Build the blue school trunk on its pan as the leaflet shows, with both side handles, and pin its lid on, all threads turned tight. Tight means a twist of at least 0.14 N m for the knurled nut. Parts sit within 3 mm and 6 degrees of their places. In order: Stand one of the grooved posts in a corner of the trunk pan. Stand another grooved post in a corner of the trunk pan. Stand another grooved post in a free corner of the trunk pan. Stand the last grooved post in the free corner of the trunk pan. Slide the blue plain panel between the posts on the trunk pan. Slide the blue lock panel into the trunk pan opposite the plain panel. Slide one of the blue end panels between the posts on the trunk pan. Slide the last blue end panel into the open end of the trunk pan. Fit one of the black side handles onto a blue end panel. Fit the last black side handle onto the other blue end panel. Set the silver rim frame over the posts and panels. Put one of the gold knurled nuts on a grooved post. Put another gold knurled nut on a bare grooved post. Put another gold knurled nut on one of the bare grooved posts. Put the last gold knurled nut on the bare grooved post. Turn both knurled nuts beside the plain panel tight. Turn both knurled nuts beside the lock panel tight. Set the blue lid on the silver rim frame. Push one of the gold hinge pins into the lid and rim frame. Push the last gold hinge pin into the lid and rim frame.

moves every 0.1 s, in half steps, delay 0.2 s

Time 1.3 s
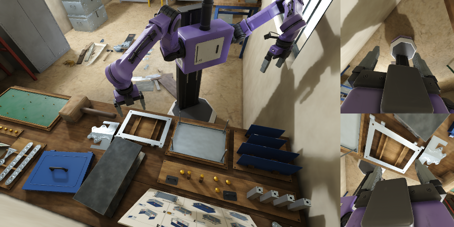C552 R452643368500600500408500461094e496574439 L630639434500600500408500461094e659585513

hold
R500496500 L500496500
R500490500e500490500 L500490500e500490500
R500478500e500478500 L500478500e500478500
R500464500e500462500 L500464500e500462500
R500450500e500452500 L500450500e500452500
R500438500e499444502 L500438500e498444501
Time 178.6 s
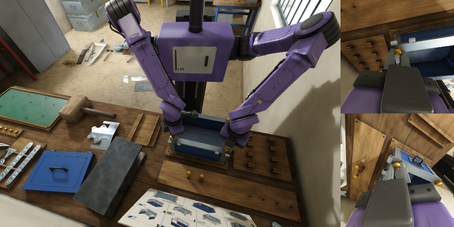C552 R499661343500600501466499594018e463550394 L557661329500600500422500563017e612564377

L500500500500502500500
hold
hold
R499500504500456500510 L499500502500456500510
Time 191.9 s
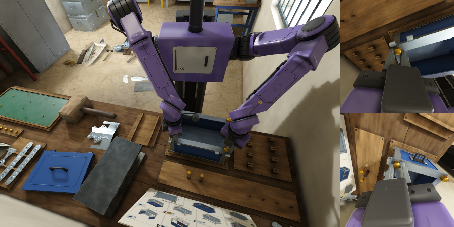C552 R499661343500600500475500597019e463550395 L557661329500600500429500570018e613566376

R501500504500456500510 L499500502500456500510e489488504
R498500507500410500509 L495500504500412500509
R496500507500374500500e430522482 L491500505500374500500
R490500509500362500500 L487500504500360500500
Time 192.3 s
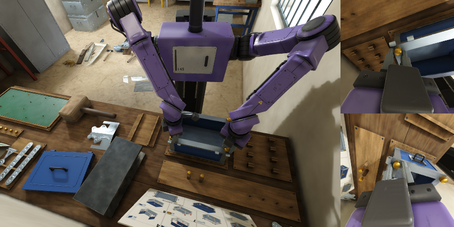C552 R499661344500600500466500594029e463550395 L557661329500600500423500564028e613566376

R488500508500358500500 L486498502500356500500e436456517
R489500505500358500500 L487498500500356500500e434460518
R490500501500356500500 L491498497500356500500e432466517
R489498499500364500500 L492500494500364500500e432468517
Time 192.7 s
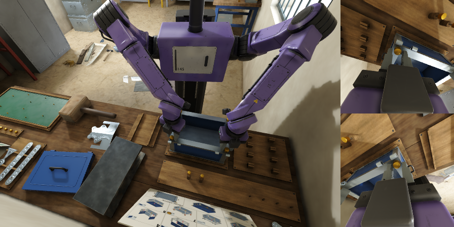C552 R498661345500600500411500546028e452554392 L555661330500600500400500493027e604558378

R491500499500400500500 L494500494500400500500e450478513
R494500500500450500473 L495500497500450500473e475490508
R502500501500522500500 L501498502498520501500
R509500501500580500500e536474508 L506498505498580501500
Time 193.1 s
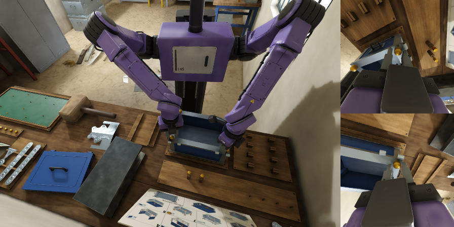C552 R496661345500600500402500479028e441561389 L553661329500600500427500432019e594554381

R511500501500620500500e558460512 L510498505500620500500
R512500498500636500500e567458515 L512498505500638500500
R511500496500642500500e574460517 L513498502500642500500
R511500495500644500500e577464518 L513498500500644500500
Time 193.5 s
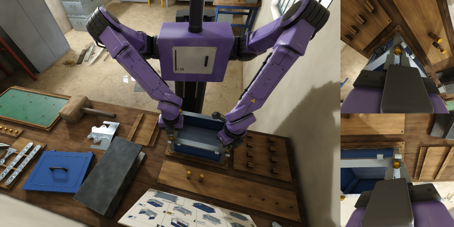C552 R497661345500600500402500518019e444558390 L554661329500600500406500465018e597555380

R510500493500644500500e579468518 L512498498501644502500
R508500491500638500500e577474518 L511498496500636500500
R506500492499600502500e557484514 L510498497500600500500
R503500497499550502510e530492508 L504498499500550500510
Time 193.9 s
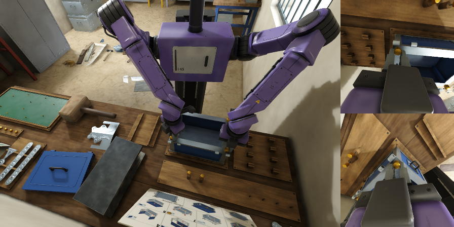C552 R499661344500600500444500583019e456552393 L556661329500600500410500543018e609562377

R501498502500478500509 L498498501500478500509
R495498506500420500500 L493498504500420500500e471472507
R492500509500380500500 L491498505500380500500e454460512
R490500509500364500500 L489498504500364500500e444456515
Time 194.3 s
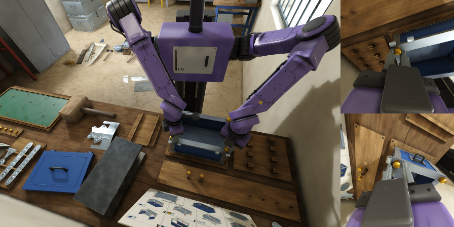C552 R500661344500600500464500593028e462550394 L557661329500600500422500562018e613566376

R490500507500358500500 L488498502500358500500e436456515
R489500504500358500500 L489500499500356500500e430458517
R488500502500356500500 L491500497500356500500e428462518
R487500500500364500500 L490500495500362500500e430468517
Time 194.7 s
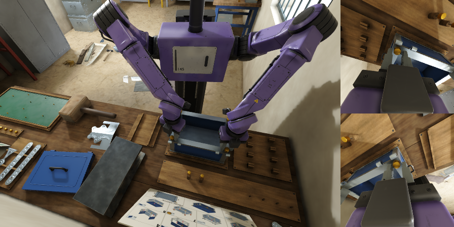C552 R498661345500600500411500545028e452554392 L555661330500600500400500494027e605559378

R491500499500400500500 L494498494500400500500
R496500499500450500473 L497500497500450500473
R502500501500522500500 L502500501500522500500
R509500501500580500500e538472507 L506500505500580500500
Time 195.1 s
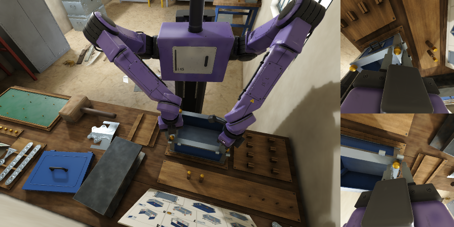C552 R496661345500600500402500479028e441561389 L553661329500600500427500432026e594554381

R511500501500620500500e558460513 L510500505500620500500
R512500498500638500500e567458515 L512500505500636500500
R511500496500642500500e574460517 L513500502501642502500
R511500495500644500500e577464518 L513500500501644502500
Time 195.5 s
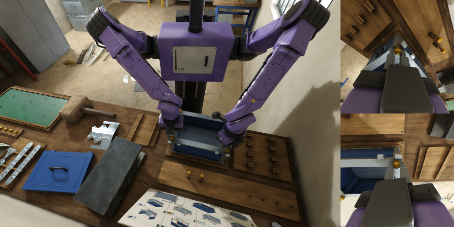C552 R497661345500600500402500518018e444558390 L554661329500600500406500466017e598555380

R510500493500644500500e579468518 L512500498501644502500
R508500491500638500500e575474519 L511500496500636500500
R504500493500600500500e557484514 L509500495500600500500
R503500497499550502510 L504500499500550500510
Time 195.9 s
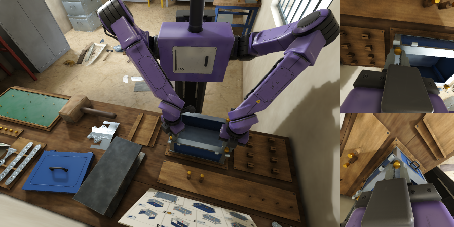C552 R499661344500600500444500583018e456552393 L556661329500600500410500543017e609562377

R501500502498478501509 L498500501500478500500
R497500505500420500500e457512488 L495500504500420500500
R494498508500380500500 L491498505500380500500e454458512
R488500508500364500500 L489498504500364500500e444454515
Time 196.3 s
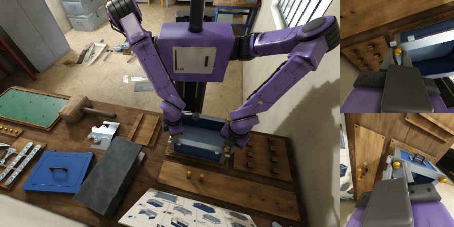C552 R499661343500600500470500595028e463550395 L557661329500600500425500566027e613566376

R487500506500358500500 L488498502500358500500e438456515
R489500505500356500500 L489500499500356500500e432458517
R490500503500356500500 L491500497500356500500e427462516
R490500501500364500500 L490500495500362500500e430468517
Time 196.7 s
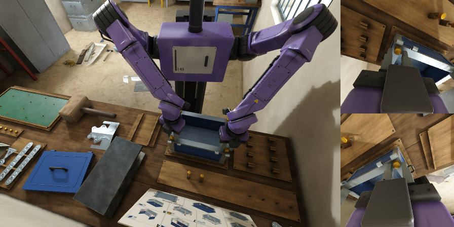C552 R498661345500600500411500546027e452554392 L555661330500600500400500494027e605559378

R491500499500402500500 L492498494500400500500
R494500500500452500473 L495498497500450500472
R502500499500522500500 L502498501500522500500
R509500501500580500500e536474508 L507500504500580500500
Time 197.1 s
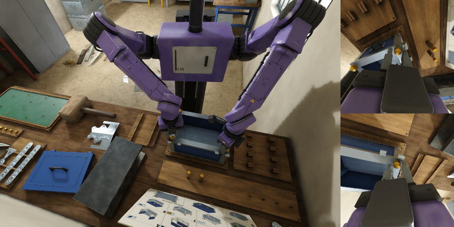C552 R496661345500600500402500479027e441561389 L553661329500600500427500432027e594554381

R511500501500620500500e556462512 L512500505500620500500
R512500498500636500500e567458515 L514500504500636500500
R511500496501642502500e574460517 L513500502500642500500
R511500495501644502500e577464518 L515500500500644500500
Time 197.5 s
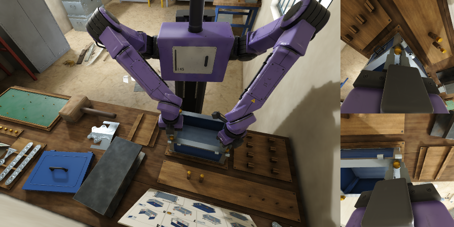C552 R497661345500600500402500519018e444559390 L554661329500600500406500466017e598555380

R510500493501644502500e579468518 L513500496501644502500
R508500491498636501500e575472519 L511500495501636502500
R504500493498600501500 L509500495500600500500
R503498495498558501500
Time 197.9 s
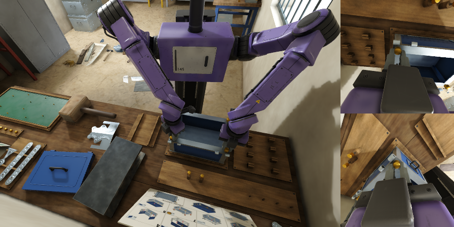C552 R499661344500600501444499583018e456553393 L556661329500600500410500543017e609562377

hold
hold
hold
hold
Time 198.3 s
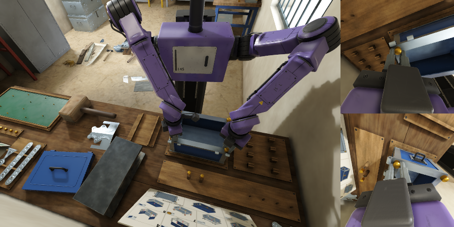C552 R499661343500600500475500597018e463550394 L557661329500600500429500570017e614566376

R499498504500456500510 L499500502500456500510
R498498507500412500509e452514487 L495500504500412500500e469470507
R495500510500374500500 L491500505500376500500
R490502509500362500500 L487498504500362500500e444456515
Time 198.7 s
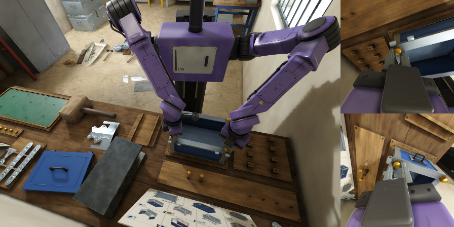C552 R499661343500600500466500594028e462550394 L557661329500600500422500563027e614566376

R488502508500358500500 L486498502500358500500e436456515
R489500504500358500500 L489498499500356500500e432458517
R490498501500356500500 L491500497500356500500e428462518
R489500499500364500500 L492500494500362500500e430468517
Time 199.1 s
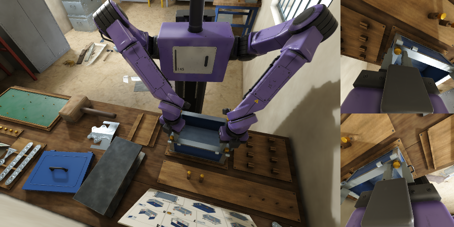C552 R498661345500600500411500546027e452554392 L555661330500600500400500494027e605559378

R492500500500400500500 L493500496500400500500
R494500500500450500473 L495498497500450500472
R502500501500522500500 L502498501500522500500
R509500501500580500500e536474508 L507500504500580500500
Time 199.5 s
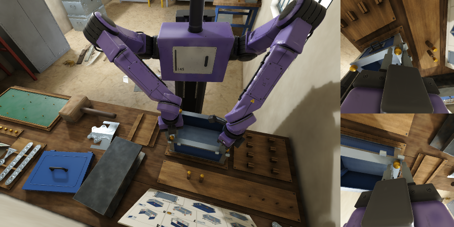C552 R496661345500600500402500479027e441561389 L553661329500600500427500432027e595554381

R511500501500620500500e556462512 L512500505500620500500
R512500498500636500500e565458514 L514500504500638500500
R511500496500642500500e574460515 L513500502500642500500e576544481
R511500495500644500500e577462518 L515500500500644500500e572548482
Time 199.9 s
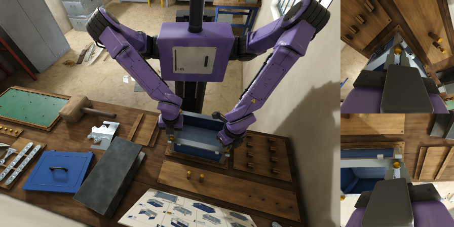C552 R497661345500600500402500518018e444559390 L554661329500600500406500466018e598555380

R510500491501644502500e579468518 L513498496500642500500e566552484
R508500491501638502500e575474519 L511498495500636500500e557550487
R504500493499600502500 L509498495500600500500
R503500495498550501510 L503498497500550500510
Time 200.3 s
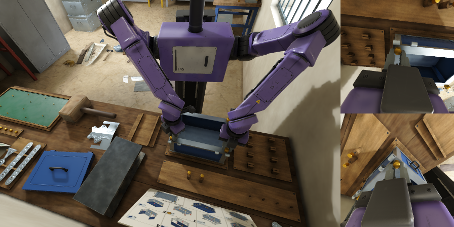C552 R499661344500600501444500583018e456553393 L556661329500600500410500543018e610562377

R501500502498480501509 L498498501500478500509
R498500507500420500500 L493500504500420500500
R492500509500380500500e434522483 L489500505500380500500e455458512
R490500509500362500500e421530480 L489500504500364500500e446456514
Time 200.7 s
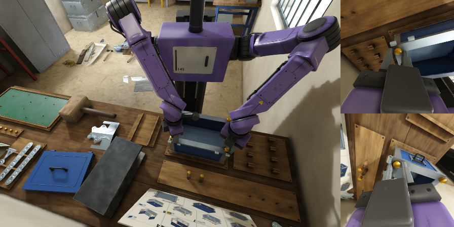C552 R500661343500600500465500594027e462551394 L557661329500600500421500562027e614566376

R487500506500358500500e416538480 L488500502500358500500e440456516
R489500505500358500500e421542482 L489500499500356500500e434458516
R488498502500358500500e426546483 L491498497500356500500e430462517
R490500501500364500500e435546484 L490498495500362500500e432466517
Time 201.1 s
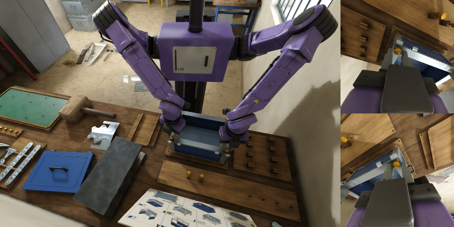C552 R498661345500600500411500545027e451555391 L555661330500600500400500494027e606559378

R491500499500400500500 L494500495500400500500
R496500499500450500473 L497500497500450500473
R502500499500522500500 L502500501500522500500
R509498501500580500500 L507500504498580501500
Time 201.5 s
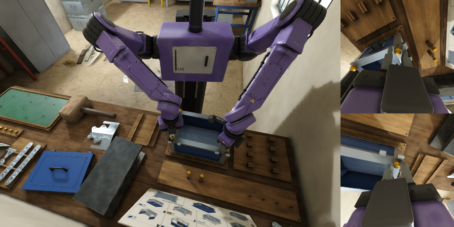C552 R497661345500600500401500483027e440562389 L553661329500600500424500435027e595554380

R513498500500620500500e558460513 L510500505499620502500e565528486
R512500498500636500500e565460516 L511500503501636502500e574538484
R511500495500642500500e570462516 L513498502500642500500e576546483
R510500493500644500500e574464517 L513498500500644500500e570548483
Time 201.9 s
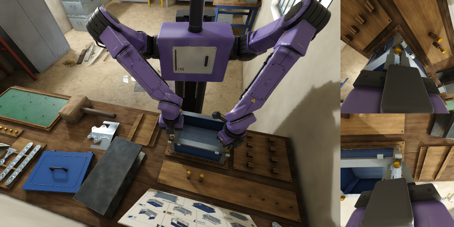C552 R497661345500600500402500519020e444558390 L554661329500600500406500466018e598555380

R508500491500644500500e577468518 L511498496500644500500e564550485
R505500490500636500500e572474518 L511498495500636500500e556548485
R504500493498600501500e554482513 L507498496500600500500
R501500496499550502510 L503498497500550500510
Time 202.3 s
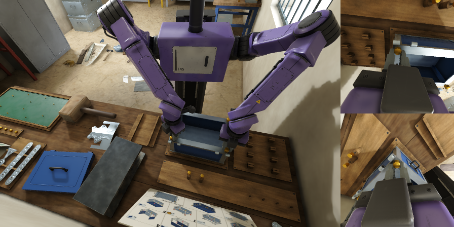C552 R499661344500600501444500583019e456553393 L556661329500600500410500543018e610562377

R499500502498480501509 L498498501500480500509
R495500506500420500500 L495500504500420500500
R492500509500380500500e435524484 L491500505500380500500e454458512
R490500509500362500500e426532483 L487500504500362500500e446456514
